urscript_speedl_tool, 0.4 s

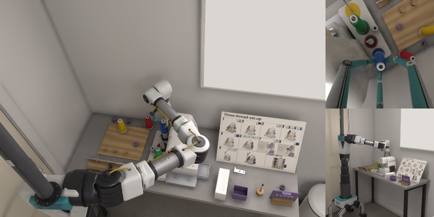R -114 1349 1005, -6 100 2, -28 -3 96, 28, tips 0 -20 199, 20 11 199, -15 9 198. Base. Camera 2281, -7 77 64, 100 9 0

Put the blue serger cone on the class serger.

speedl(in_tool([-0.004, -0.005, 0.079, 0.00, 0.00, 0.00]), a=5)
rq_move(236)
set_thumb([0.000, 0.000, 0.000])
set_index([0.000, 0.000, 0.000])
set_middle([0.000, 0.000, 0.000])
set_base([0.000, 0.000, 0.000])
